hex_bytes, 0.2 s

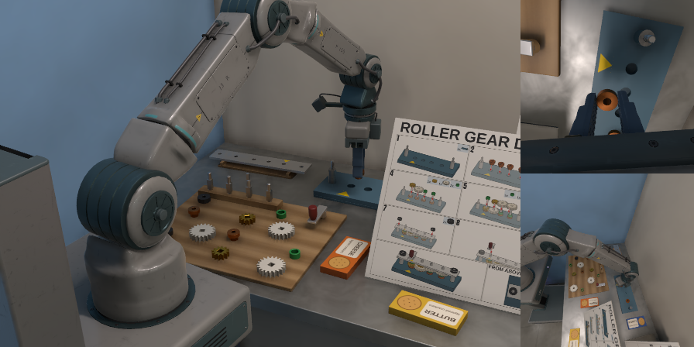R 182 682 1385, 0 100 0, 23 0 97, 25. Base. Camera 765, -2 44 90, 100 5 0

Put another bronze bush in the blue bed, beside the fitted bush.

65F8918A08118089F4E09800800800
